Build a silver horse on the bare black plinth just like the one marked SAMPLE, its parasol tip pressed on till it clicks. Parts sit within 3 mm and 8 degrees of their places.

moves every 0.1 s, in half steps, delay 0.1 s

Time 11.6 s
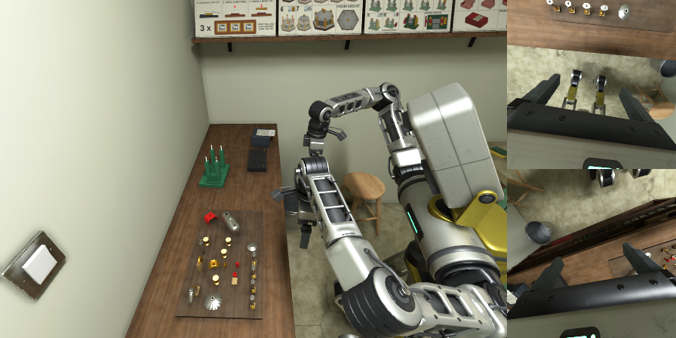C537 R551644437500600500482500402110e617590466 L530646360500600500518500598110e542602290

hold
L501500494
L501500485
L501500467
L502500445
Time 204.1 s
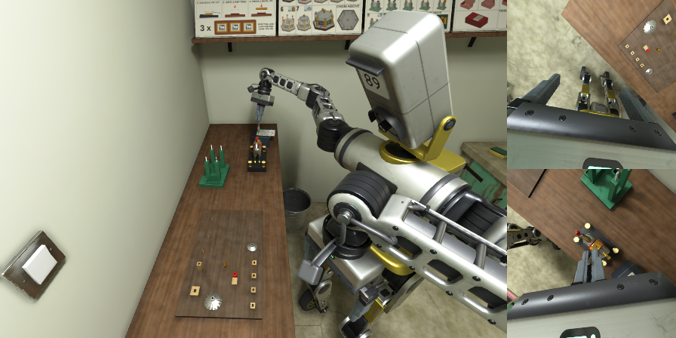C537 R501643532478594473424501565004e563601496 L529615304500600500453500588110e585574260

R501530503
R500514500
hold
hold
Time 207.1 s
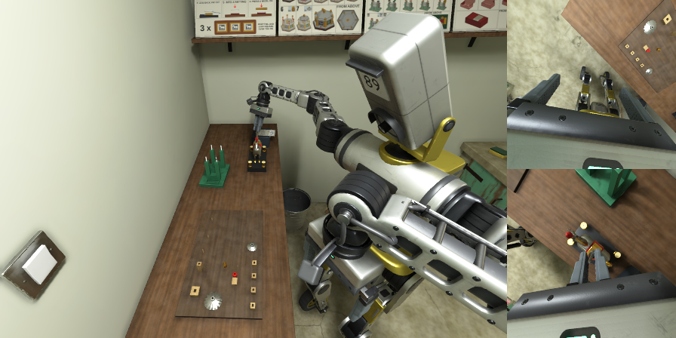C537 R498655531477594474424499565013e564607496 L529615304500600500453500588110e585575260

R500442500
R500442500
R495452487500500500521
R492470463
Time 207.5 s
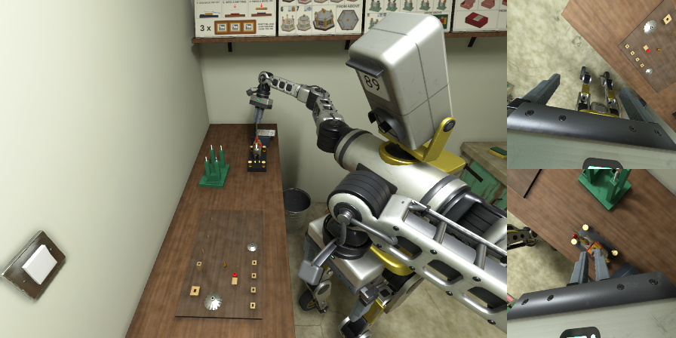C537 R498643531477594474424499565013e563602497 L529615304500600500453500588110e585575260

R489488437e532508498
R484502414e534518499
R482512400
R480518395
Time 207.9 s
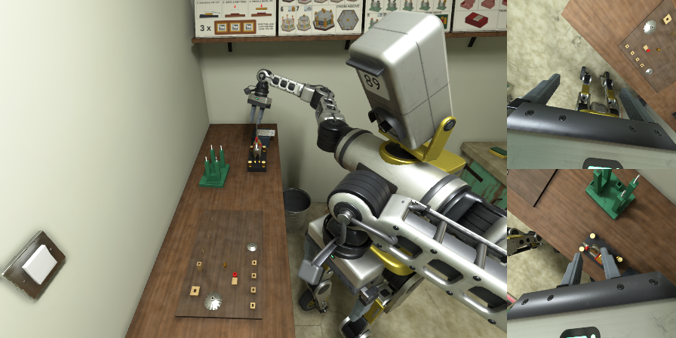C537 R495639518477594475424499565034e569603496 L529615304500600500453500588110e585574260

R480520395
R479522396498498499500
R479522396e496508500
R481524397e493508501
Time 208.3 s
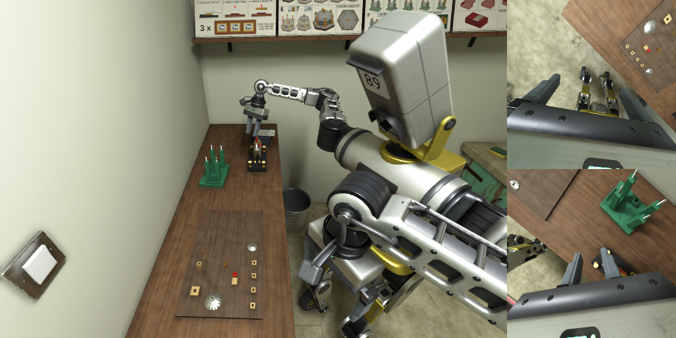C537 R491644495477594475424499565034e573604495 L529615304500600500453500588110e585574260

R481524397e486504502
R481524397e479500503
R481524397e468498502
R480526399e457494506
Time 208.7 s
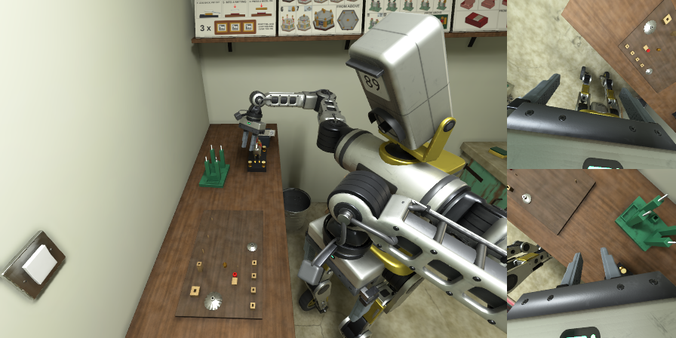C537 R486649472477594475424499565034e570605496 L529615304500600500453500588110e585575260

R480526399e446496505
R482528400498500499500e439498501
R482528400e429500499
R480526399
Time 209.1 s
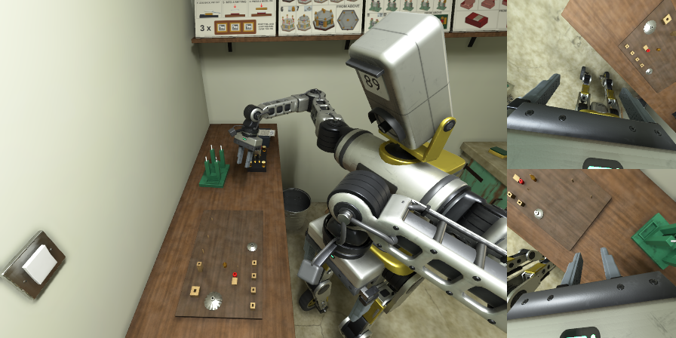C537 R482655450478594474424500565034e558604497 L529615304500600500453500588110e585575260

R480526399
R482528400
R482528400
R482528400
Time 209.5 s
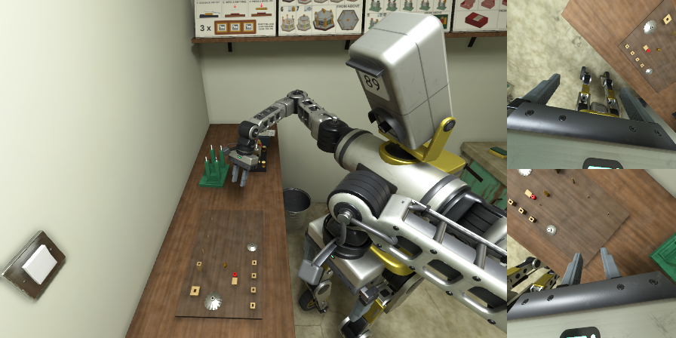C537 R477661427478594474424500565034e539603494 L529615304500600500453500588110e585575260

R482530400
R482530400
R480528401
R481530402
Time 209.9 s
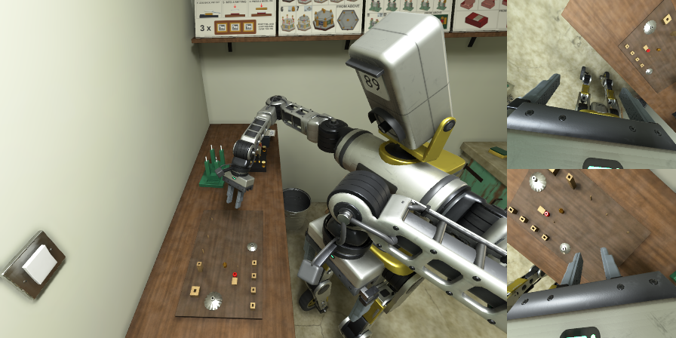C537 R473668405478594474424500565034e517606483 L529615304500600500453500588110e585575260

R481530402e423512420
R481530402
R480530401
R481532402
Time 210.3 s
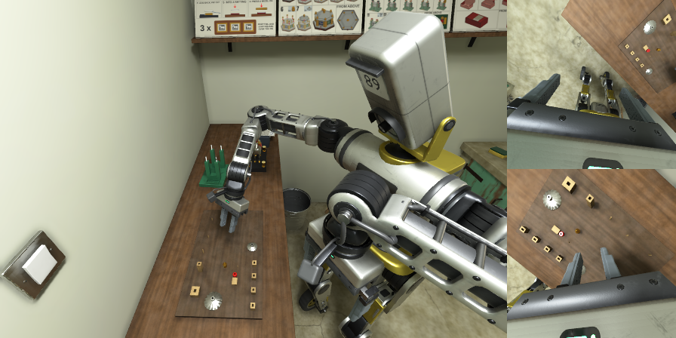C537 R469675382478594474424500565034e499609465 L529615304500600500453500588110e585575260

R481532402
R481534402
R481534402e474518403
R480534404
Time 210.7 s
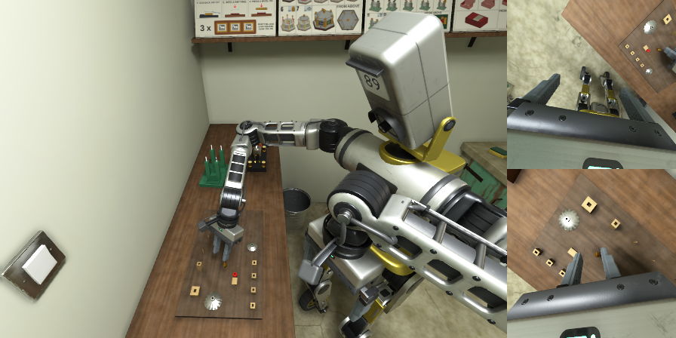C537 R464682360478594474424500565034e489615444 L529615304500600500453500588110e585575260

R481532413500500500500
R486532429
R490526448
R493520470
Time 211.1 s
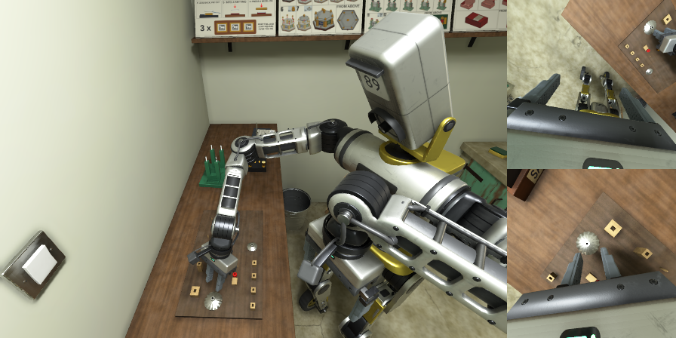C537 R461690341478594474424500565034e487619423 L529615304500600500453500588110e585575260

R494512486
hold
hold
hold
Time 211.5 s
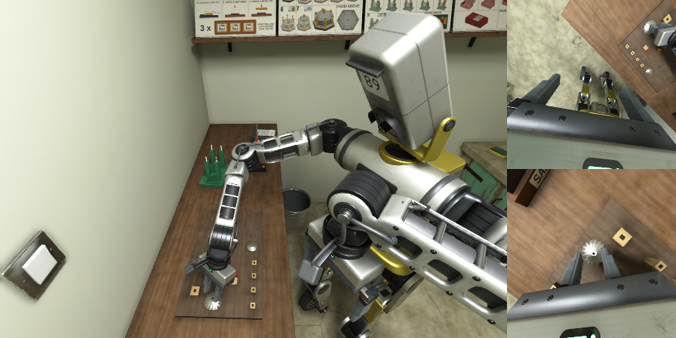C537 R460693336478594474424500565034e487621418 L529615304500600500453500588110e585575260

hold
R498510499500500500494
R497518501
R497526501
R497528501499500502500
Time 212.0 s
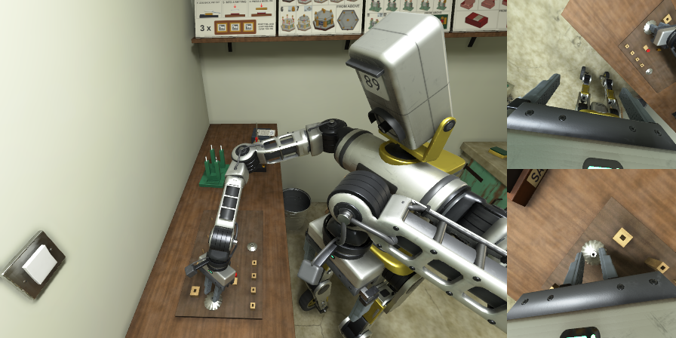C537 R459695337478594474424500565028e488622418 L529615304500600500453500588110e585575260

R500524500
R500516500
R500508500500500500497
R500502500
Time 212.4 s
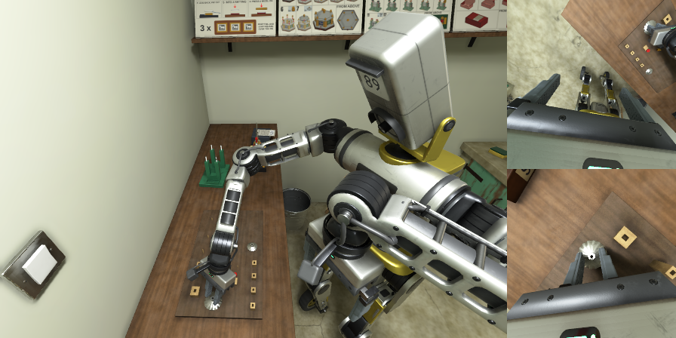C537 R459700337478594474424500565028e488625417 L529615304500600500453500588110e585575260

hold
R500500500500500500494
hold
R500500500500500500494
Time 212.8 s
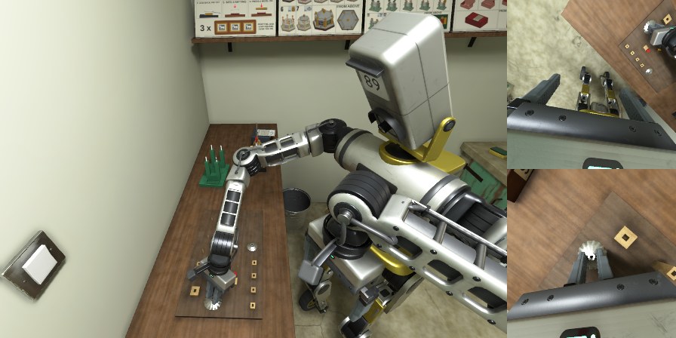C537 R459700337478594474424500565019e488625417 L529615304500600500453500588110e585575260

hold
R500500500500500500495
hold
hold
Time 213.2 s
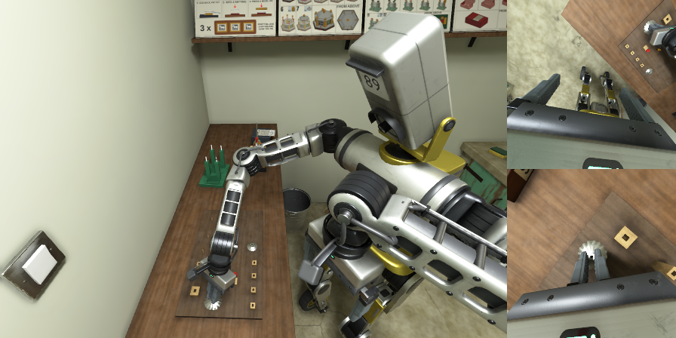C537 R459700337478594474424500565012e488625417 L529615304500600500453500588110e585575260

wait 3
R500492500
R500484500
R499476497
R497474501
R484472514
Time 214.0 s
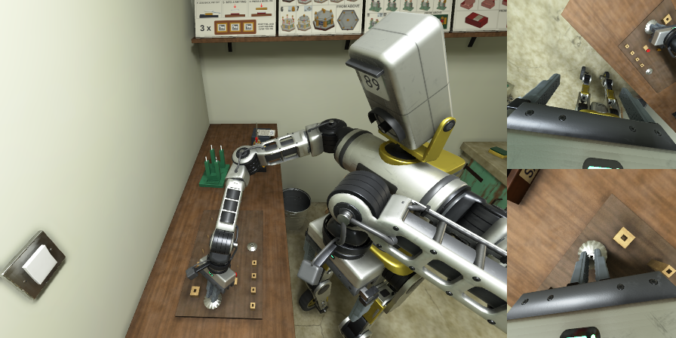C537 R459697336477594474424500565012e488624417 L529615304500600500453500588110e585575260

R472468531
R470462557
R477458580
R484456592
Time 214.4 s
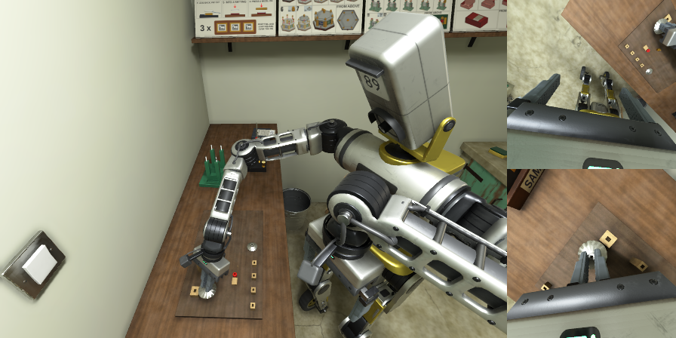C537 R454690344477594474424500565012e487620425 L529615303500600500453500588110e585575260

R492458594e510466589
R497460597
R503460597
R505462598
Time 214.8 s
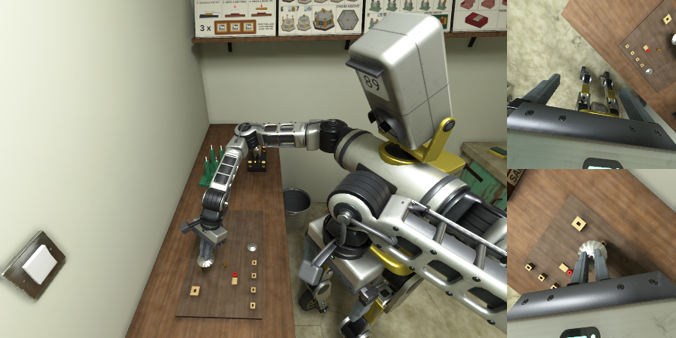C537 R452681365477594474424500565012e489613445 L529615304500600500453500588110e585575260

R507464599
R508464597
R511466597
R512466597
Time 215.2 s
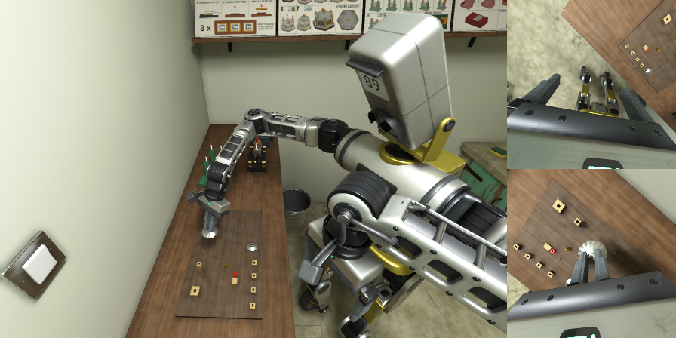C537 R454672387477594474424500565012e499609464 L529615304500600500453500588110e585575260

R512466597
R514466598
R516468599
R517468597
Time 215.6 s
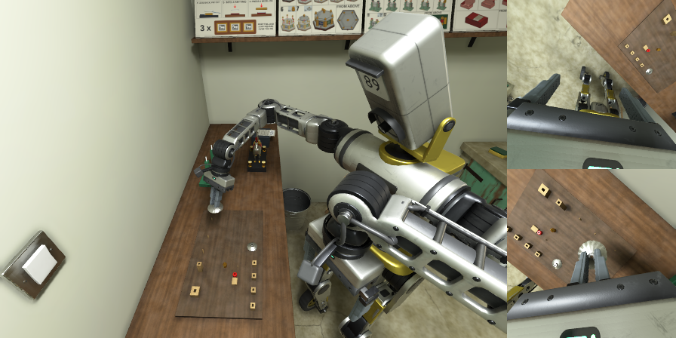C537 R457665408477594474424500565012e513606480 L529615304500600500453500588110e585575260

R517470597
R517468597
R519470598
R519470598e567502526
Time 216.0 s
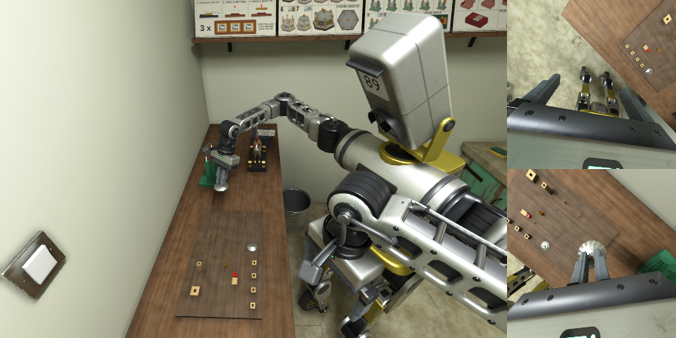C537 R461657430477594474424500565012e530604490 L529615304500600500453500588110e585575260

R520470599e565506523
R523470598e561504516
R523472598e556504512
R524474596e549504509
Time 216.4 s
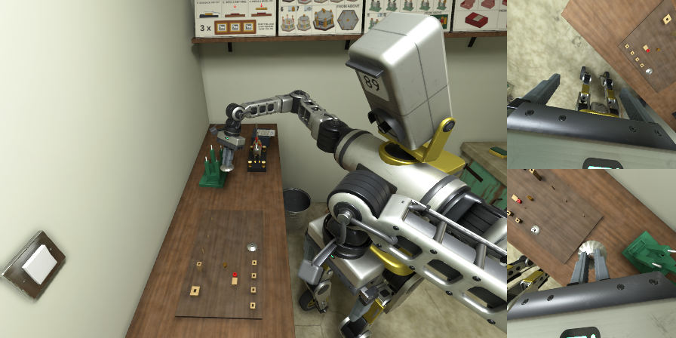C537 R466650452477594474424500565012e545604495 L529615304500600500453500588110e585575260

R524472596e546504507
R526474597e536500504
R526474597e532502502
R528474598e526502502
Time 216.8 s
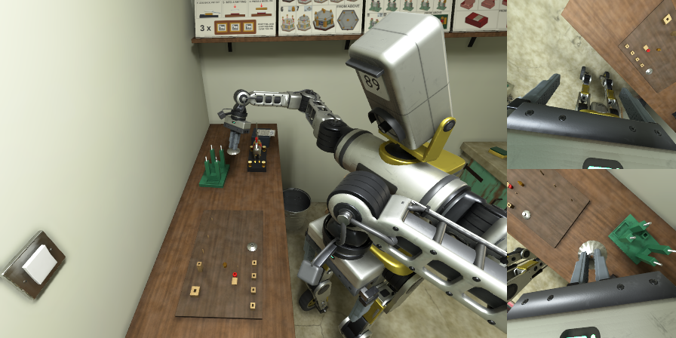C537 R472644474478594473424500565012e555605496 L529615304500600500453500588110e585575260

R528476598e520500501
R530478597e515496501
R533478596e511494501
R535480597e502496501
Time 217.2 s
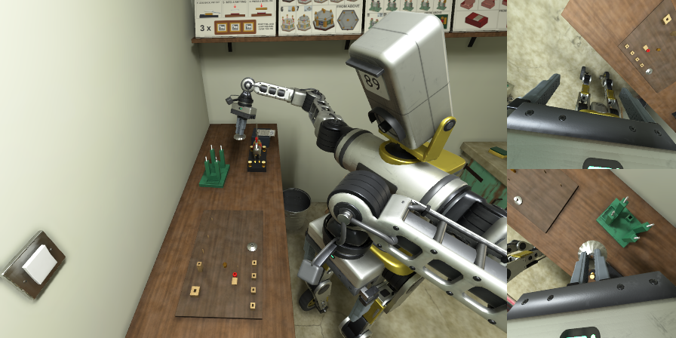C537 R479639496478594473424500565012e560605497 L529615304500600500453500588110e585575260

R535482597
R537484596
R543486594
R547492590e493474496
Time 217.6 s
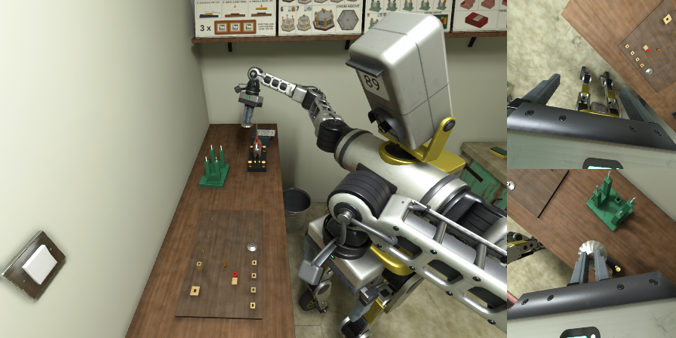C537 R487635517478594473424500565012e559603497 L529615304500600500453500588110e585575260

R551498583
R552508566
R549516546
R539516526
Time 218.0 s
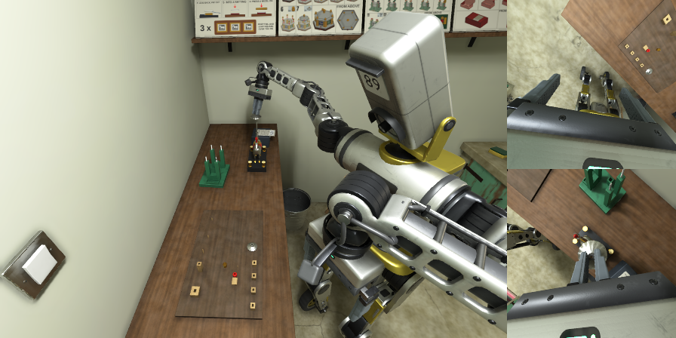C537 R498634535477594473424500565012e557599496 L529615304500600500453500588110e585575260

R525512508
R509508500
hold
R500500500
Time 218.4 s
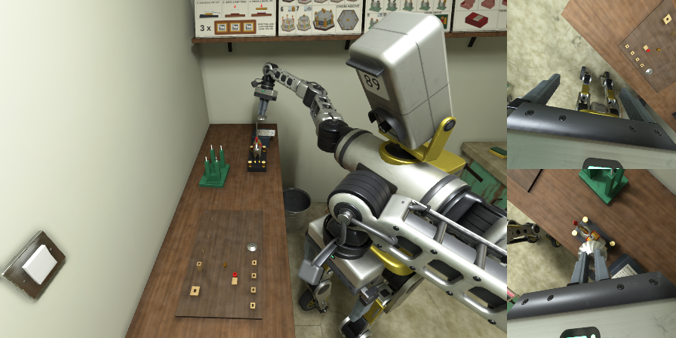C537 R504637538478594474424500565012e560599496 L529615304500600500453500588110e585575260

hold
hold
hold
R490500488
R480502477
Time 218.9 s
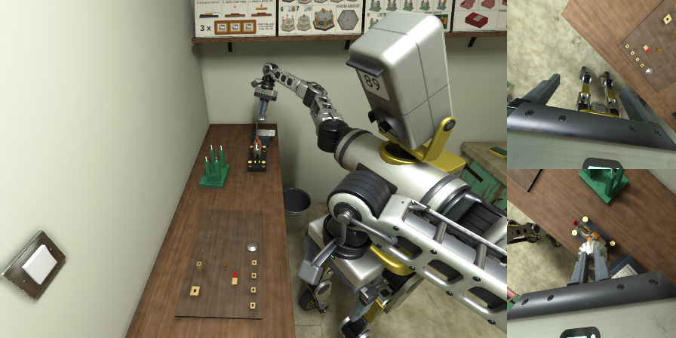C537 R504637538478594474424500565012e560599496 L529615304500600500453500588110e585575260

R473504469501500498500
R471508468
R480514477
R492518489
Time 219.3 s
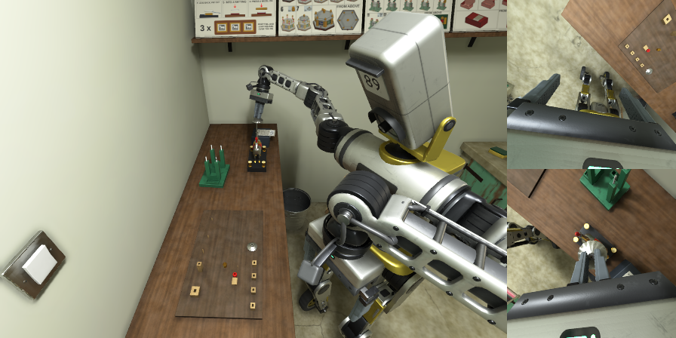C537 R498639531479594474424500565012e561600497 L529615304500600500453500588110e585575260

R496522498
R499528502
R500534500
R500536500
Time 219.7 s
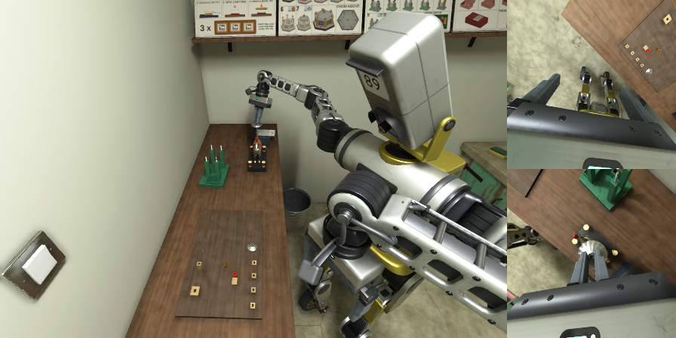C537 R498644531479594474424501565012e562602497 L529615304500600500453500588110e585575260

R502538501
R502536501
R500530500e503516499
R500520500e504516497
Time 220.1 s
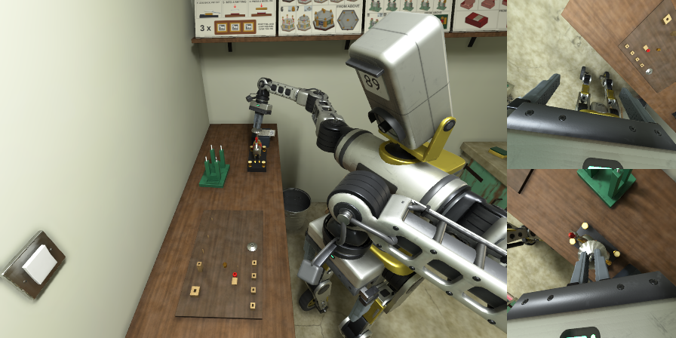C537 R498653531478594474424500565012e563605497 L529615304500600500453500588110e585575260

R500510500
hold
hold
hold
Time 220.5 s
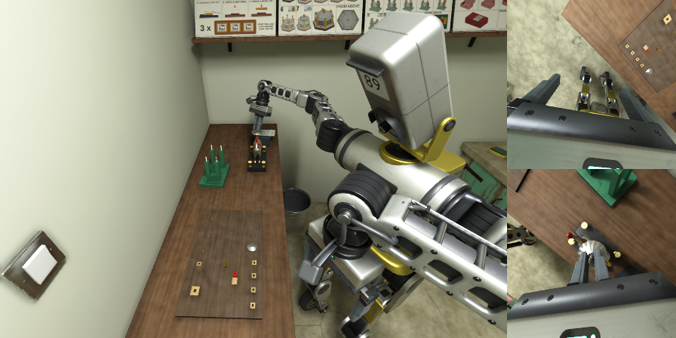C537 R498655531478594474424500565012e563607496 L529615304500600500453500588110e585575260

R500500500500500500510
R500500500500500500509
hold
hold
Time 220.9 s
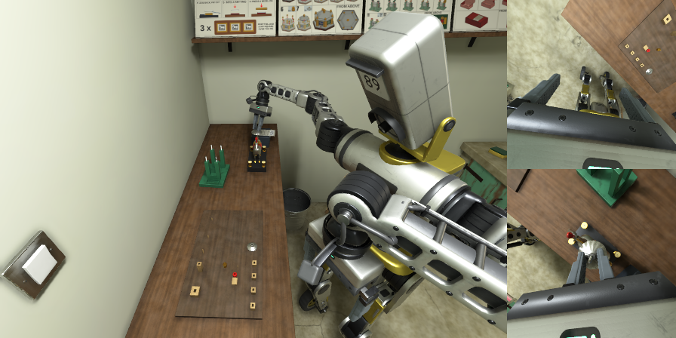C537 R498655531478594474424500565021e563607496 L529615304500600500453500588110e585575260

hold
R500492500
R500480500
R500462500
R500450500
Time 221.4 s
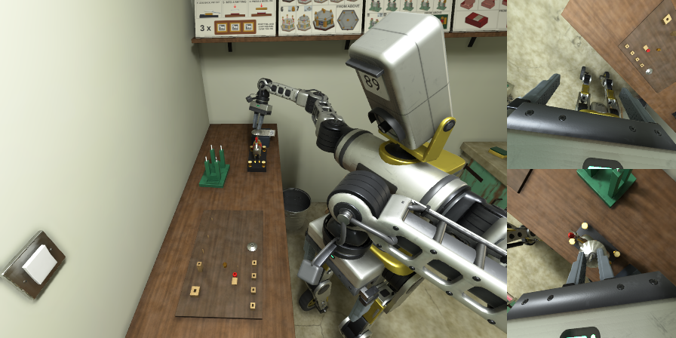C537 R498651531478594474424500565021e563606496 L529615304500600500453500588110e585575260

R499448497
R498452495500500500513
R497466474503498499500
R494482448504494497500
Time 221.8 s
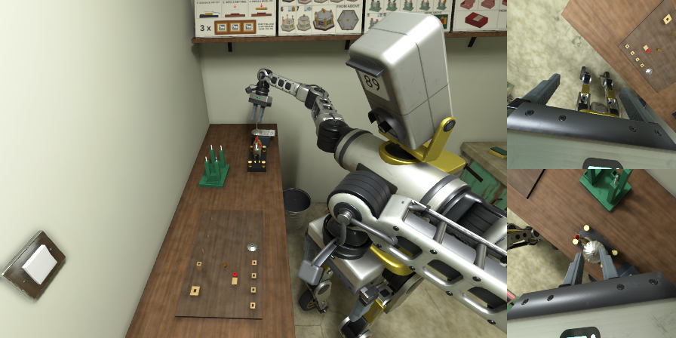C537 R498641530478594474424500565034e562602497 L529615304500600500453500588110e585575260

R493498423504490497500e530510497 Le500500500
R490512406504488497500
R488522398504486497500
R488526394502486496500
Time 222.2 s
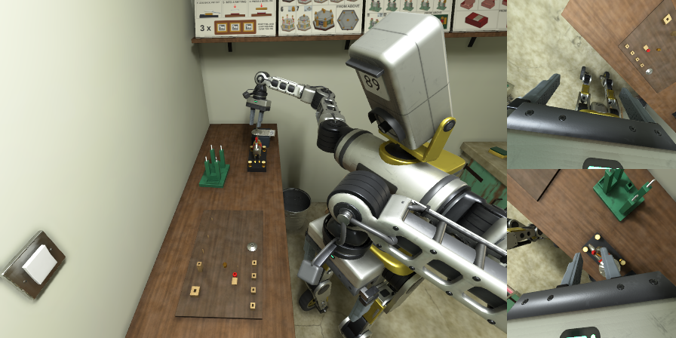C537 R496641512482596476419499558034e569603496 L529615304500600500453500588110e585575260

R488526394504486497500e506508501
R488528396504486495500e499506502
R488530398504486497500e488502503
R488532398504486497500e480500504
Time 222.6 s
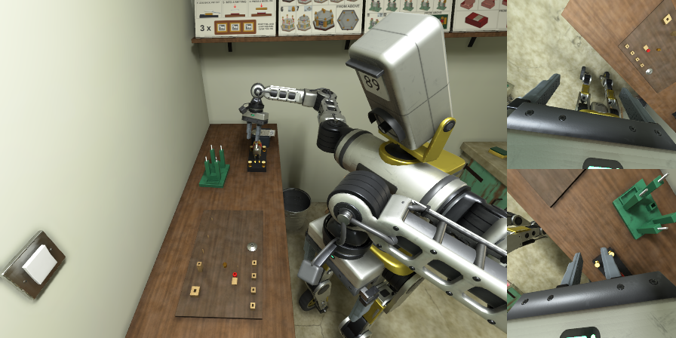C537 R493647489488597478413500549034e571604496 L529615304500600500453500588110e585575260

R488532398504488497500e471500506
R488532398504488497500e462500506
R488532398504486497500e452498503
R489532399505486498500e441500502
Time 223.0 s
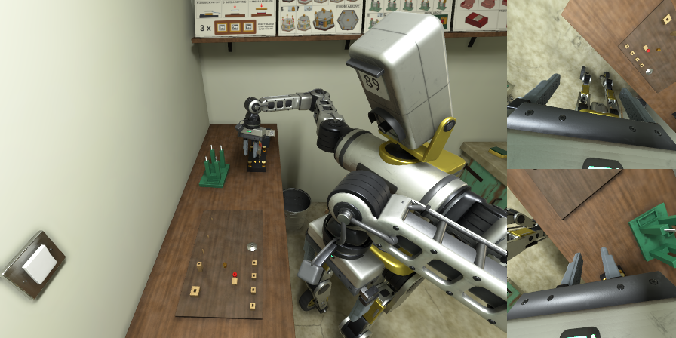C537 R490654466492598481409500540034e565604496 L529615304500600500453500588110e585575260

R489532399505486498500
R487532400505486498500
R487534400505486498500
R488536401503488499500
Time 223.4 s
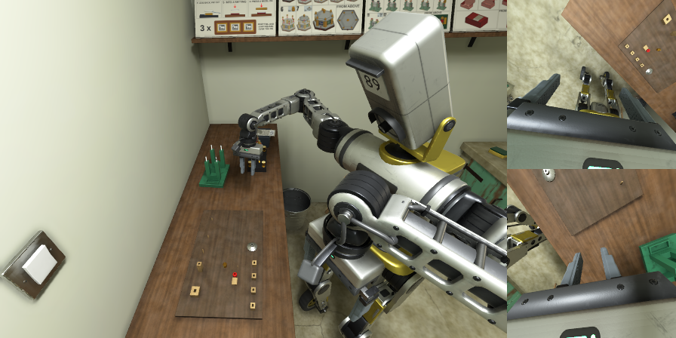C537 R487662444496599485405500530034e549603496 L529615304500600500453500588110e585575260

R488536401503488499500
R488534401505486498500
R488534401505486498500
R488536401504488500500
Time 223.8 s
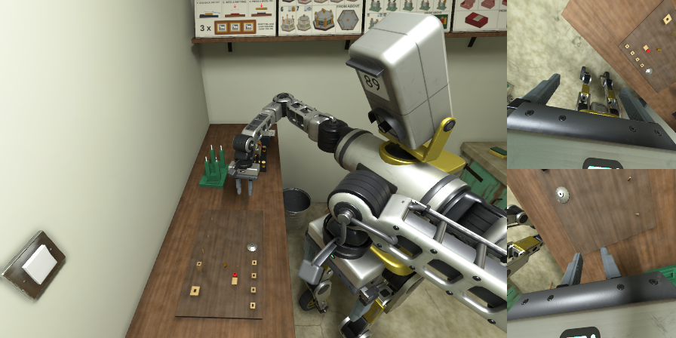C537 R484670421498599489402501520034e527604489 L529615304500600500453500588110e585575260

R488536403504488500500
R488536403504486500500e412514417
R486538402506486501500
R486538402506488501500
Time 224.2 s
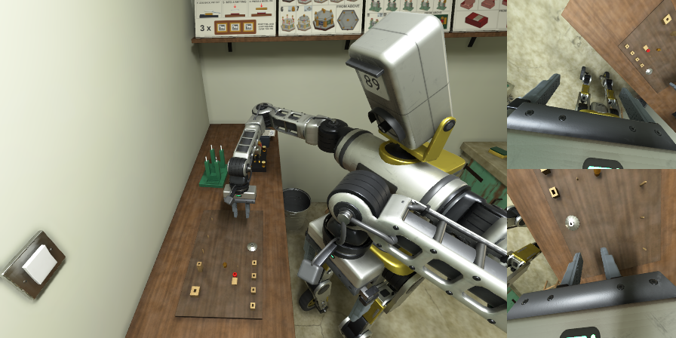C537 R481678399500600493401501511034e505608473 L529615304500600500453500588110e585575260

R488540403504488500500
R488540403504486500500
R488540405504486500500
R488540407504488502500
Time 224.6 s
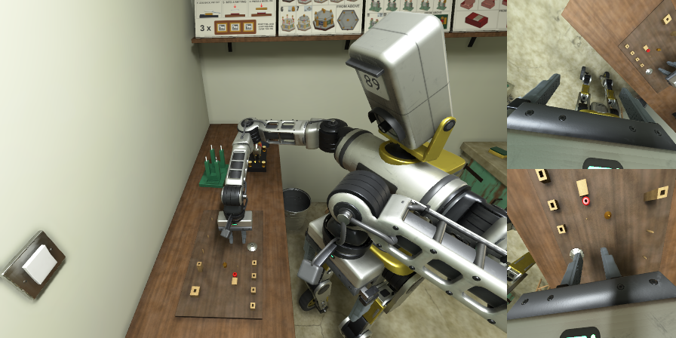C537 R478687377501600498400501501034e491613450 L529615304500600500453500588110e585575260

R489538419504490502500
R491534436502492501500
R493528459502494501500
R495518478
